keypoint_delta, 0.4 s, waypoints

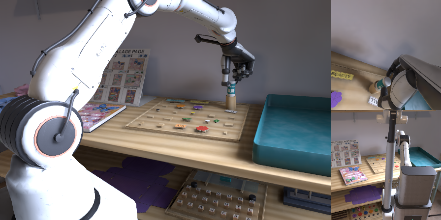R 276 242 1039, 1 100 0, 68 -1 73, 25, tips 23 34 154, 24 98 156, 9 62 102, -14 58 90, -31 56 80. Base. Camera 353, -1 31 95, 100 4 0

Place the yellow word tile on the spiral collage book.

R501497500501500503495500497t500500500i500500499m500500502r500499503l501500503
